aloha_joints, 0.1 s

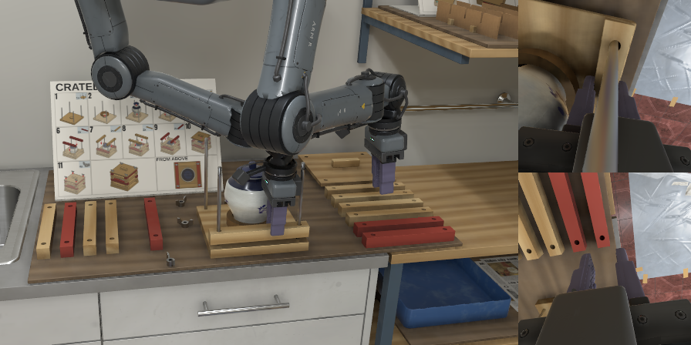R joints -26 -1 11 118 2 -87 37, 288 -332 160, 7 -8 -99, -77 -64 0, 28. L joints 6 -4 -79 74 -5 -82 34, 160 -143 68, 6 5 -100, -76 -64 -8, 25. Torso joints 771. Base. Camera -933 -631 680, 83 40 -38, 45 -89 4
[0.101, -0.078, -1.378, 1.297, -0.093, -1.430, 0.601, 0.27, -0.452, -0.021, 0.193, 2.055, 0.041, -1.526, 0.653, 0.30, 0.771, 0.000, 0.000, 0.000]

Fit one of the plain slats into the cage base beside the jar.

[0.100, -0.080, -1.377, 1.279, -0.093, -1.415, 0.599, 0.43, -0.452, -0.022, 0.194, 2.054, 0.041, -1.526, 0.652, 0.30, 0.771, 0.000, 0.000, 0.000]
